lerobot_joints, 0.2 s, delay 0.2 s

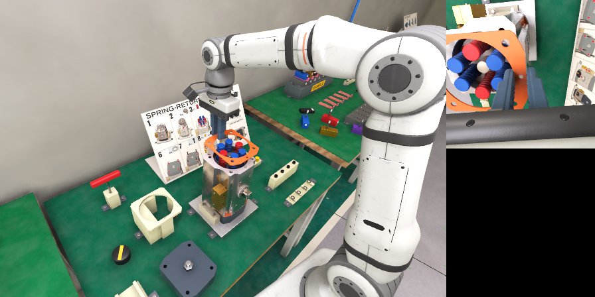R joints -9 12 98 0 74 -92, 519 71 1031, -8 -1 -100, 98 18 -8, 14. Torso joints 393. Base. Camera 59 390 1451, 61 -46 -65, -54 -84 8
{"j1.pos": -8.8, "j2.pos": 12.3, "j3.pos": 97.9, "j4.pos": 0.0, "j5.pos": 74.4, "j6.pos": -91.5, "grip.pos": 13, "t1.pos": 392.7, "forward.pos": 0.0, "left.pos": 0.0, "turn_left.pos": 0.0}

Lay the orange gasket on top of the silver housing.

{"j1.pos": -8.7, "j2.pos": 13.4, "j3.pos": 101.3, "j4.pos": 0.0, "j5.pos": 69.8, "j6.pos": -91.6, "grip.pos": 8, "t1.pos": 392.7, "forward.pos": 0.0, "left.pos": 0.0, "turn_left.pos": 0.0}
